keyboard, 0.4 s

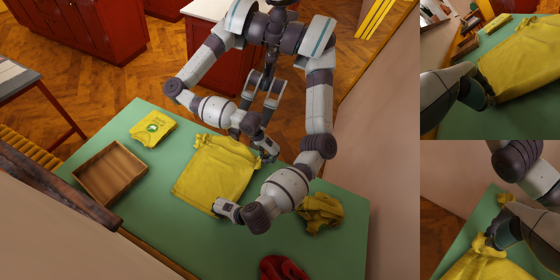R 307 889 520, 0 100 -1, 86 -1 -51, 0, tips 21 45 154, 31 63 155, 6 62 153. L 84 932 250, 0 100 0, 88 0 -48, 0, tips 21 -46 154, 30 -65 155, 6 -63 154. Base. Camera 974, 2 82 58, 100 -2 0

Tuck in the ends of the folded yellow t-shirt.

R> a22 r29 w13 L> a5 r7 w1
